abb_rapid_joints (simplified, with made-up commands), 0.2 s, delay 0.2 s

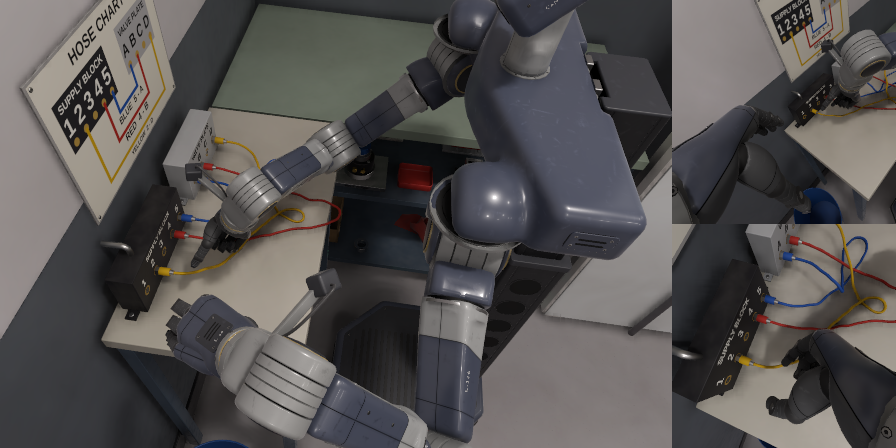R joints -24 55 -43 69 9 -105 163, 526 132 124, 49 48 -72, 5 -85 -53, 30, tips 15 16 124, 15 78 126, 6 44 74, -10 40 66, -22 39 59. L joints 84 67 -37 101 99 -104 -7, 377 369 324, 3 -27 -96, -91 40 -14, 96, tips 15 12 123, 21 -106 124, 4 -106 125, -13 -107 122, -28 -104 102. Torso joints 631. Base. Camera 236 620 909, 4 -61 -79, -99 -13 5
T_ROB_R: MoveAbsJ [-23.7,55.1,-43.1,68.8,9.4,-105.2,162.6], v10, fine, tool0;
T_ROB_R: g_MoveTo 30.2;
T_ROB_R: Set_thumb [15.0,15.5,124.0];
T_ROB_R: Set_index [15.1,77.6,125.8];
T_ROB_R: Set_middle [6.5,43.9,73.9];
T_ROB_R: Set_ring [-10.3,40.3,66.4];
T_ROB_R: Set_little [-21.5,38.7,59.3];
T_ROB_L: MoveAbsJ [83.9,67.4,-36.7,100.7,98.8,-103.8,-7.3], v10, fine, tool0;
T_ROB_L: g_MoveTo 96.0;
T_ROB_L: Set_thumb [15.1,12.0,123.1];
T_ROB_L: Set_index [21.1,-105.7,124.2];
T_ROB_L: Set_middle [4.0,-106.2,125.3];
T_ROB_L: Set_ring [-12.5,-106.9,121.5];
T_ROB_L: Set_little [-28.1,-104.4,102.2];
Set_torso [631.3];
Set_base [0.0,0.0,0.0];

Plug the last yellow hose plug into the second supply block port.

T_ROB_R: MoveAbsJ [-21.9,55.5,-45.4,80.3,14.0,-114.3,151.7], v300, fine, tool0;
T_ROB_R: g_MoveTo 30.3;
T_ROB_R: Set_thumb [14.9,15.5,124.0];
T_ROB_R: Set_index [15.2,77.6,125.8];
T_ROB_R: Set_middle [6.5,43.9,73.4];
T_ROB_R: Set_ring [-10.4,40.4,66.2];
T_ROB_R: Set_little [-21.5,38.7,59.2];
T_ROB_L: MoveAbsJ [83.9,67.3,-36.8,100.7,98.7,-103.8,-7.4], v10, fine, tool0;
Set_base [-0.2,0.0,0.0];
